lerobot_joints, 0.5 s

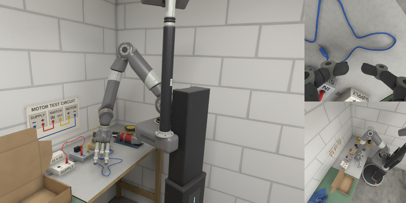R joints -16 38 18 132 -43 11 -78, 381 242 939, 2 11 -99, -82 57 5, 23, tips 0 -24 158, 30 125 157, 0 22 160, -30 125 157. Torso joints 918. Base. Camera -651 848 1561, 69 -69 -22, -71 -71 3
{"j1.pos": -16.4, "j2.pos": 38.0, "j3.pos": 18.0, "j4.pos": 132.1, "j5.pos": -42.8, "j6.pos": 10.5, "j7.pos": -78.0, "grip.pos": 15, "thumb_x.pos": 0.0, "thumb_y.pos": -24.3, "thumb_z.pos": 157.8, "index_x.pos": 30.3, "index_y.pos": 124.5, "index_z.pos": 157.0, "middle_x.pos": 0.0, "middle_y.pos": 21.7, "middle_z.pos": 160.2, "ring_x.pos": -30.3, "ring_y.pos": 124.7, "ring_z.pos": 156.8, "t1.pos": 917.7, "forward.pos": 0.0, "left.pos": 0.0, "turn_left.pos": 0.0}

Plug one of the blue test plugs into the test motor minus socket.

{"j1.pos": 5.9, "j2.pos": 35.1, "j3.pos": 26.2, "j4.pos": 129.2, "j5.pos": -39.3, "j6.pos": 19.8, "j7.pos": -87.8, "grip.pos": 16, "thumb_x.pos": 0.0, "thumb_y.pos": -25.3, "thumb_z.pos": 157.8, "index_x.pos": 30.3, "index_y.pos": 125.1, "index_z.pos": 157.2, "middle_x.pos": 0.0, "middle_y.pos": 22.7, "middle_z.pos": 160.2, "ring_x.pos": -30.3, "ring_y.pos": 124.9, "ring_z.pos": 156.6, "t1.pos": 917.8, "forward.pos": 0.0, "left.pos": 0.0, "turn_left.pos": 0.0}
